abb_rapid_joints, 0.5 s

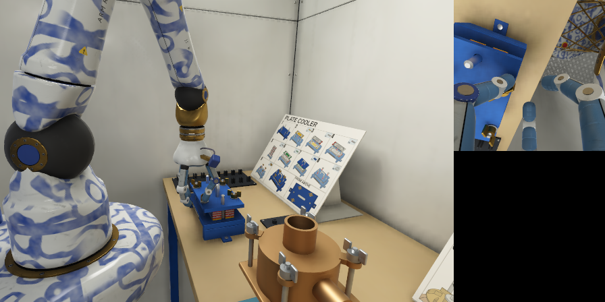R joints 33 13 52 140 -20 33 -119, 337 77 956, 0 0 -100, -90 44 -1, 38, tips 0 -29 147, 22 13 146, -22 13 146. Torso joints 576. Base. Camera 53 -462 1232, 56 79 -25, 82 -57 2
MoveAbsJ [33.0,13.3,52.3,139.9,-19.9,33.3,-118.7], vmax, fine, tool0;
g_MoveTo 37.8;
Set_thumb [0.0,-29.1,147.2];
Set_index [22.2,12.9,146.3];
Set_middle [-22.4,12.7,146.3];
Set_torso [575.5];
Set_base [0.0,0.0,0.0];

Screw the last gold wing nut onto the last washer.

MoveAbsJ [25.1,17.7,50.0,135.0,-23.8,35.8,-110.7], vmax, fine, tool0;
g_MoveTo 35.0;
Set_thumb [0.0,-24.5,146.3];
Set_index [22.5,12.4,146.7];
Set_middle [-21.8,13.2,146.2];
Set_base [0.0,-0.1,0.0];
